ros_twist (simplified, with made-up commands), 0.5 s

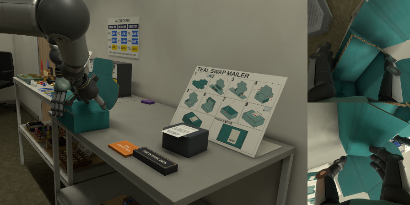R 559 -98 120, 60 49 -63, -31 87 39, 59, tips 0 -39 145, 23 34 146, 0 38 146, -23 38 147. L 516 83 65, 19 8 -98, 89 41 21, 126, tips 0 75 145, 23 -74 147, 0 -74 147, -23 -73 147. Base. Camera 82 -1060 367, 61 76 -22, 78 -62 4

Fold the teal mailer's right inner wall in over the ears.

right_twist: {linear: {x: 0.007, y: 0.020, z: -0.105}, angular: {x: -0.26, y: -0.01, z: -0.27}}
right_gripper: {position: 0.027}
right_thumb: {thumb_x: 0.000, thumb_y: 0.035, thumb_z: -0.007}
right_index: {index_x: 0.000, index_y: -0.022, index_z: -0.003}
right_middle: {middle_x: 0.000, middle_y: -0.017, middle_z: -0.004}
right_ring: {ring_x: 0.000, ring_y: -0.017, ring_z: -0.004}
left_twist: {linear: {x: 0.000, y: -0.001, z: 0.000}, angular: {x: 0.00, y: 0.00, z: 0.00}}
left_gripper: {position: 0.117}
left_thumb: {thumb_x: 0.000, thumb_y: 0.004, thumb_z: -0.002}
left_index: {index_x: 0.000, index_y: 0.000, index_z: 0.000}
left_middle: {middle_x: 0.000, middle_y: 0.000, middle_z: 0.000}
left_ring: {ring_x: 0.000, ring_y: -0.004, ring_z: -0.002}
cmd_vel: {linear: {x: 0.000, y: 0.000}, angular: {z: 0.000}}
